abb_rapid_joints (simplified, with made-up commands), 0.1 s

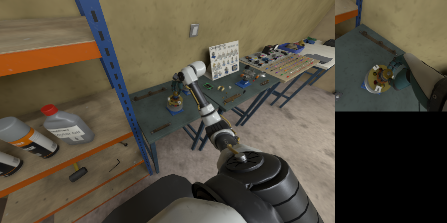R joints 32 37 99 38 -90 10, 545 -411 158, 0 8 -100, 100 -5 0, 19, tips 7 31 122, 25 67 125, 7 64 124, -10 40 59, -21 41 53. Torso joints 360. Base. Head -31 46. Camera 76 -49 611, 57 -36 -74, -52 -85 1
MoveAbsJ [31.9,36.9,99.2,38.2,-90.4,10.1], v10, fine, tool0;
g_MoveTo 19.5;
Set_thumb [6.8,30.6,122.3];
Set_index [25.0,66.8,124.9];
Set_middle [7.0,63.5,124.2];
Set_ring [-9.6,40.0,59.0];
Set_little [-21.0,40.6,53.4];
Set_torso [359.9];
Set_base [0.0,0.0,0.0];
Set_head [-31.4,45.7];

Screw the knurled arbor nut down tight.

MoveAbsJ [31.8,35.9,100.0,36.2,-91.2,12.1], v80, fine, tool0;
g_MoveTo 3.5;
Set_thumb [23.9,60.7,109.4];
Set_index [21.4,48.3,118.0];
Set_middle [5.8,47.6,116.6];
Set_ring [-9.7,40.7,57.3];
Set_little [-21.2,40.8,52.7];
Set_base [0.0,-0.1,0.0];
